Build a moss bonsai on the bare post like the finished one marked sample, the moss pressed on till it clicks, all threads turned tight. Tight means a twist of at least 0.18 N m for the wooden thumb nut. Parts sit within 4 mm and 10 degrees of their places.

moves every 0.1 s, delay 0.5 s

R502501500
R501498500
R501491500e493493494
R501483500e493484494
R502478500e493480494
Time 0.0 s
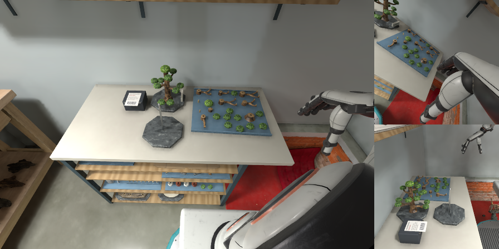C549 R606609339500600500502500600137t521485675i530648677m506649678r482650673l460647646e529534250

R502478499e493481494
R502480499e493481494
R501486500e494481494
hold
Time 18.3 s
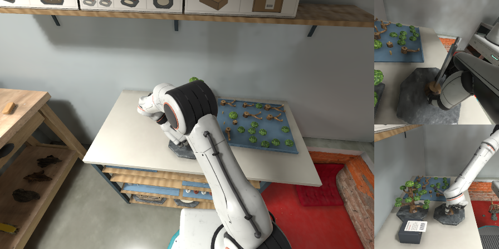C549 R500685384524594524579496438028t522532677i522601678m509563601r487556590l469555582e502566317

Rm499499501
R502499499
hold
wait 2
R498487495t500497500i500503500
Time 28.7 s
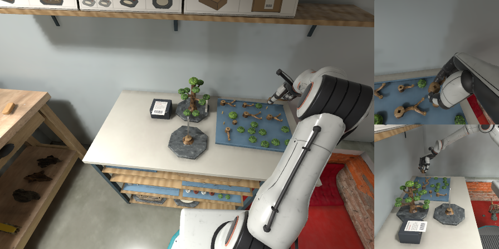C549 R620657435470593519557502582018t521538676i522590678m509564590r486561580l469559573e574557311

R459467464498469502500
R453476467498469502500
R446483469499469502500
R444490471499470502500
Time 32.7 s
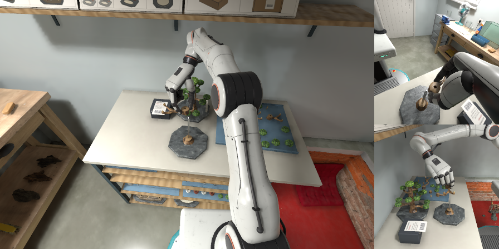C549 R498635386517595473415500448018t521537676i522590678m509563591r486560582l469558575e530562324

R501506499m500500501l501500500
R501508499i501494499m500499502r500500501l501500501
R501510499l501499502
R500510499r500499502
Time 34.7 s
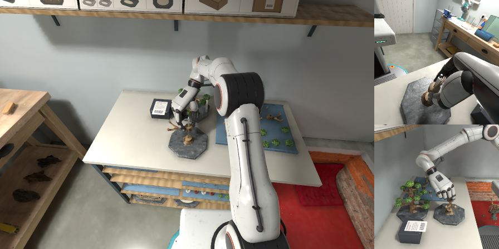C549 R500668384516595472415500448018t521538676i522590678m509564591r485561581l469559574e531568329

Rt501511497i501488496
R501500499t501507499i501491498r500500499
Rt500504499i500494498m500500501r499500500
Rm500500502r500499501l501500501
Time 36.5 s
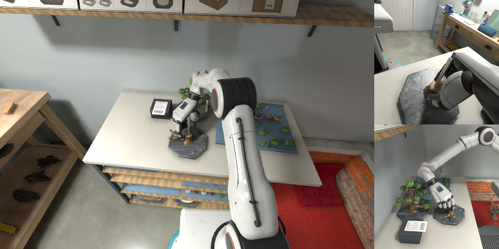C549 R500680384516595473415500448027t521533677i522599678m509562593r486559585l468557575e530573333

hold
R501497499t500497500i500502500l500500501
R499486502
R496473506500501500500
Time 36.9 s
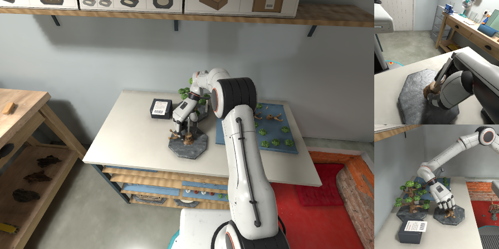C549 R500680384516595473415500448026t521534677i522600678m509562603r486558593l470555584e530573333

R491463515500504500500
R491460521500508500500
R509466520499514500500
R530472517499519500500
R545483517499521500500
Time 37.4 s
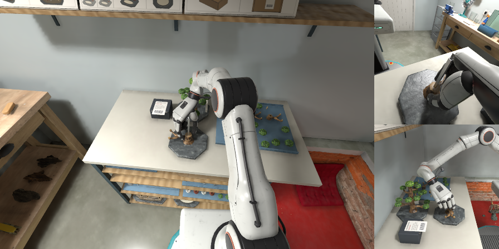C549 R499676385516595473414500448029t521531677i522601678m509562605r486557593l470555585e530571332

R548492517499521501500
R550498518499520500500
R549499517500519500500
R547500516500519500500
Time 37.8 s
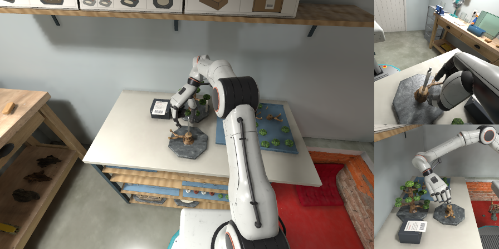C549 R500660393512595471407500462030t521531677i522602678m509562605r486557593l470555585e535570331

R549499517500520500500
R552500518500520500500
R559500520500523500500
R563500521500525500500
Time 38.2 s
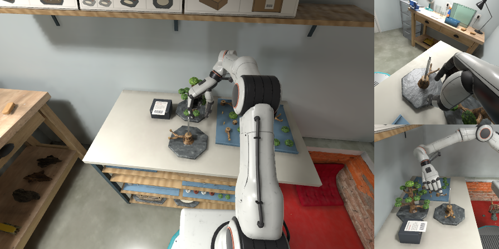C549 R519657402502594467400499493030t521531677i522602678m509562605r486557593l470555585e547570331

R563500521500525500500
R562500521500525499500
R562501521501525499500
R563505522501526500500
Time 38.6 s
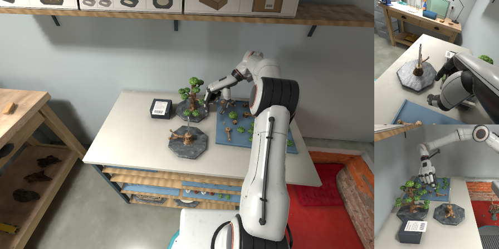C549 R541657410491594466403499524030t521531677i522602678m509562605r486557593l470555585e560573331

R561512521501526500500
R553527518501526500500
R540539513501524500500
R525541507501521499500
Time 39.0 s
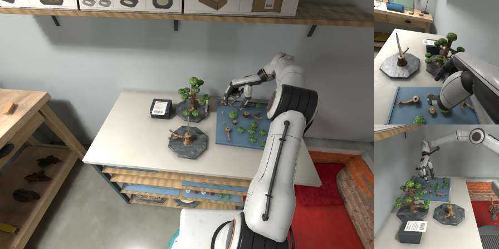C549 R567657421478593470419499558030t521531677i522602678m509562605r486557593l470555585e574580331

R511532503502515498500
R502516500502508498500
R499506499
hold
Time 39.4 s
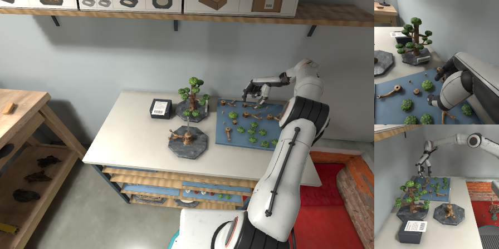C549 R591665430467592480447499585030t521531677i522602678m509562605r486557593l470555585e584590330

hold
hold
hold
R498499499
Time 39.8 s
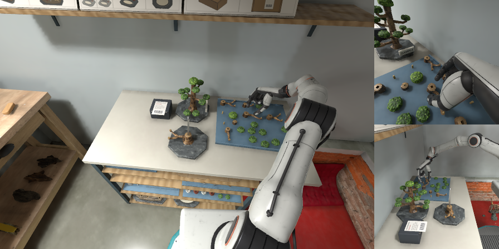C549 R596676432463592487464499593030t521531677i522602678m509562605r486557593l470555585e584587328

R497499500
R497499500
hold
hold
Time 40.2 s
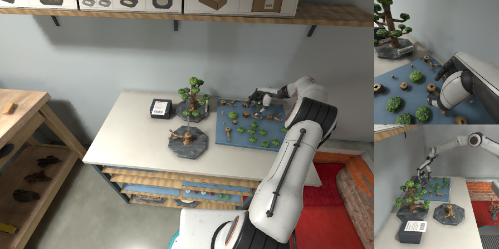C549 R596676432464593487463499593030t521531677i522602678m509562605r486557593l470555585e584586328

R499500499
R496505502
R493510505500500501500
R492516507500500502500
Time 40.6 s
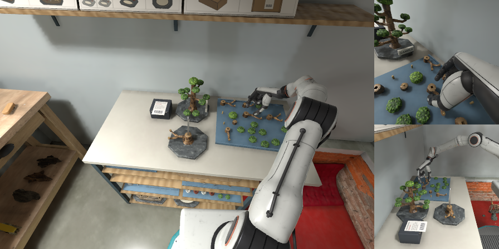C549 R595676433464593487463499593030t521531677i522602678m509562605r486557593l470555585e584586328

R493519507
R495519504500500501500
R498515501500500501500
R500511500
R500507499
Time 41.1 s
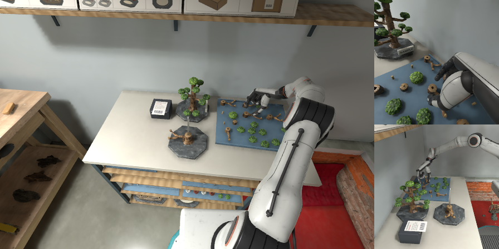C549 R593680434463592487463499593030t521531677i522602678m509562605r486557593l470555585e584590330

R499503499
hold
hold
hold
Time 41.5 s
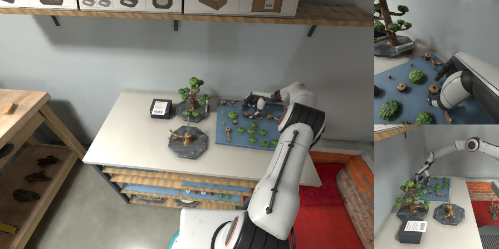C549 R591688436462591486463499593030t521531677i522602678m509562605r486557593l470555585e584596332

Rt500506500i499494500
hold
Ri500493500
Rt500504500i500493499
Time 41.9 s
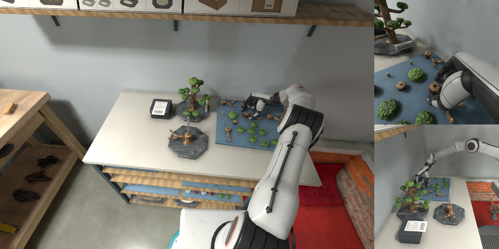C549 R591689436462591487463498593030t521531677i522602678m509562605r486557593l470555585e584597332

Rt500504500i500493499
Rt500504500i500494500
Rt500499500i499500500
Rt500504499i500496499m500500499l501500499
Rt500509498i501491497m500500496r500500496l501500496
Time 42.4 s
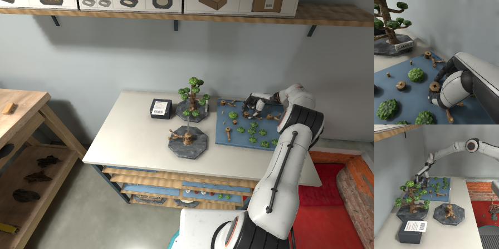C549 R591689436462591487463498593020t521537677i522594678m509562605r486557593l470555585e584597332

Rt501513497i502488497m500499495
Rm500500495r500500496l501501496
Rt501513497i502488497m500500495r500500496l501501496
Rm500500496r500500496
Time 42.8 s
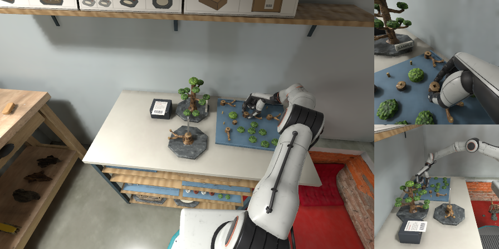C549 R591689436462591487463498593018t521538677i521592678m509562605r486557593l470555585e584597332

Rm500500496r500501496l500501497
Rm500500496r500501496l500501497
R500497499
R500493499m500500496r499501496l500501497
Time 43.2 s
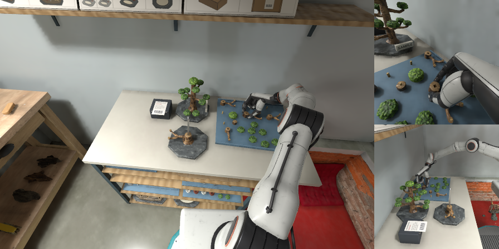C549 R591689436462591487463498593015t521540676i522590678m509562599r486557588l470556579e584597332

R500487499m500500496l500501497
R499482499
R492477495500499500500m500501497r500502498l500501498
R479470489500498500500
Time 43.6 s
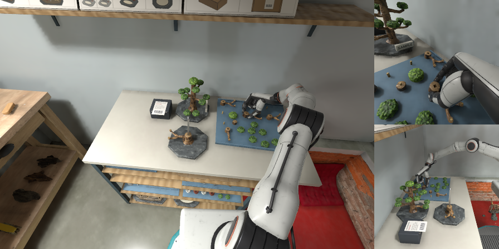C549 R591689436462591486463498593015t521540676i522590678m509562594r487557584l470557575e584596332

R466468483500496500500
R457470479500495499500m500501500r499502499
R451473476500494499500
R447472474499494499500
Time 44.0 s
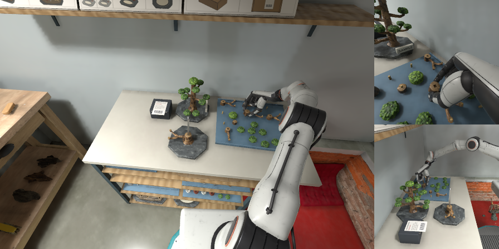C549 R590682435462591487463498593015t521540676i522590678m509562590r486558580l469559573e583591331

R447472474499494499500
R447471473499493499500
R446471473499493499500
R446471473499493499500
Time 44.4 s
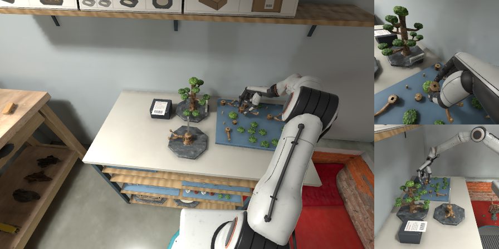C549 R571668425464592485456498590016t521540676i522590678m509564589r485561579l469559572e574570324

R446471473499493500500
R448472474499493500500
R447471474499493500500
R447471474499494500500
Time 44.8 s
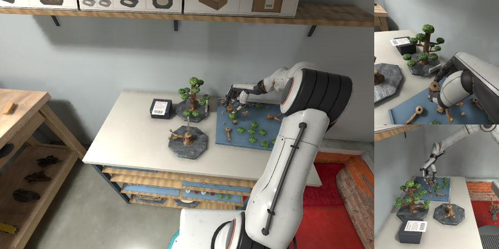C549 R551658415468593483450499586016t521540676i522590678m509564589r485561579l469559572e561554313

R448472474500494500500
R451474475500494500500
R456476477499494500500
R467482483499495500500
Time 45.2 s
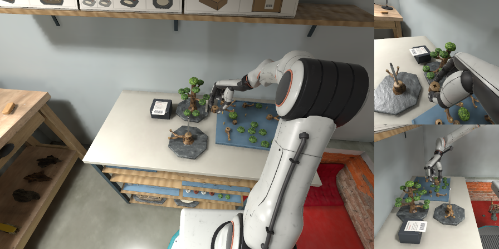C549 R528646403471594480442500581016t521540676i522590678m509564589r485561579l469559572e551543301

R479487489
R492494495
hold
hold
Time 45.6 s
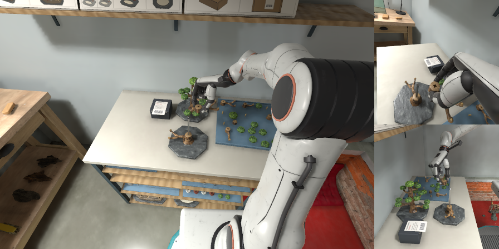C549 R508635392474594478435500576016t521540676i522590678m509564589r485561579l469559572e543537289

hold
hold
R502499499
hold
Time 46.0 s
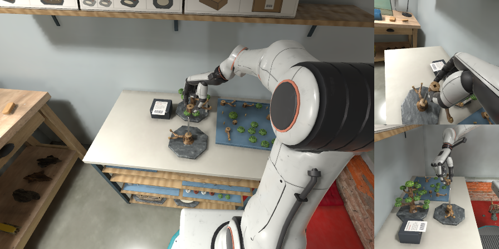C549 R502632389475594477433501575016t521540676i522590678m509564589r485561579l469559572e542536286

hold
hold
R497499490
R494500483
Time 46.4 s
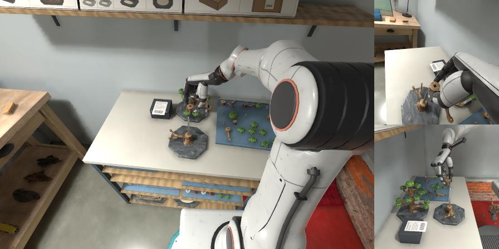C549 R503632389475594477433500575016t521540676i522590678m509564589r485561579l469559572e542536287

R495503487501500499500
R498507496
R500511499
R501512499
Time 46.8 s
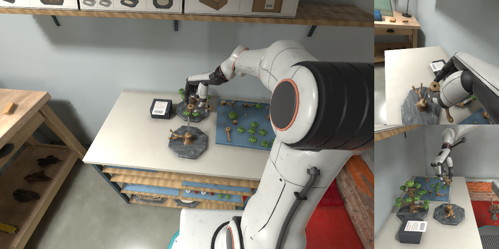C549 R502632387474594476433501575016t521540676i522590678m509564589r485561579l469559572e542536285

R501511499
R501510499
R500510499
R500510499
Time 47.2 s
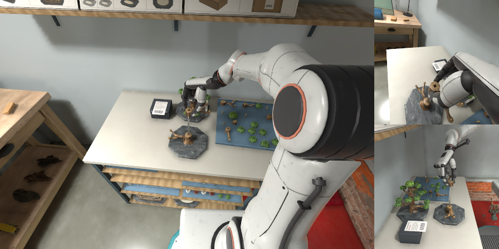C549 R501635385475594477433501575016t521540676i522590678m509564589r485561579l469559572e541535284

R501509499
R501508499
R501505499
hold
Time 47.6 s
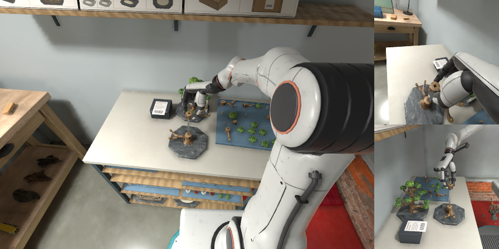C549 R501641385475594477433501575016t521540676i522590678m509564589r485561579l469559572e541536286

hold
R501515499
R501531499
R501538499
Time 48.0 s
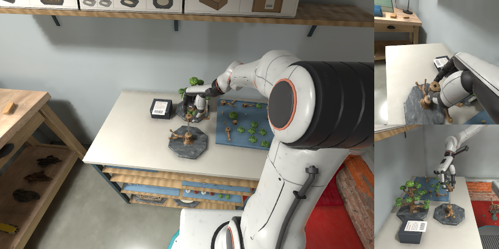C549 R501644385475594477433501575016t522540676i522591678m509564589r485561579l469559572e542537288

R501536499
R501536499
R501535499
R501528499501501500500
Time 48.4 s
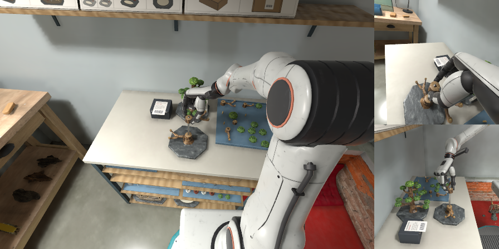C549 R501651385475594477433501574016t522540676i522591678m509564589r485561579l469559572e542538291

R501519499
R502512499
R501508499
hold
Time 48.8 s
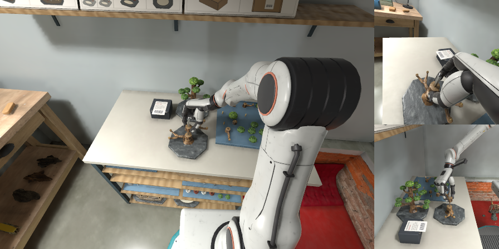C549 R501667385475594476433501574016t522540676i522591678m509564589r485561579l469559572e542542300

hold
hold
R501499499t501506499i501494499
Rt500499500i500499500
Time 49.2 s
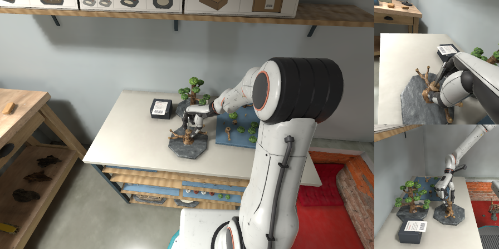C549 R501673385475594477434500575016t522540676i522591678m509564589r485561579l469559572e542544303

Ri500501500
Rt500498500i500501500
Rt500498500i500502500
Rt500497500i500502500
Rt500496500i500506500m500498504r500498505l501498505
Rt499497500m500498510l500498504
Rm499498512r500498510l501497508
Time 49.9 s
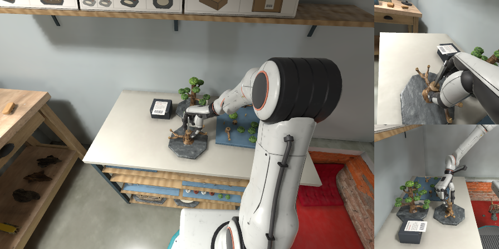C549 R501674385475594478434500575019t522538677i522592678m509564589r485561579l469559572e542544303

Ri499501500m499500509r500499507l501499504
Rm500500503r500500505
Rm500500503r500500503l500500502
Rm500500503r500500503l500500502
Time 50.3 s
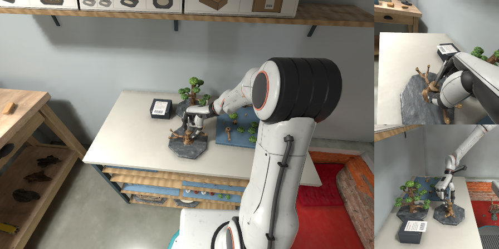C549 R501674385475594478434500575024t522535677i522597678m509563591r486559582l469558574e542544303

Rl500500502
Rm500501502r500499502l501500502
Rt500499500i500502500l501500502
Rt499489502i499514502
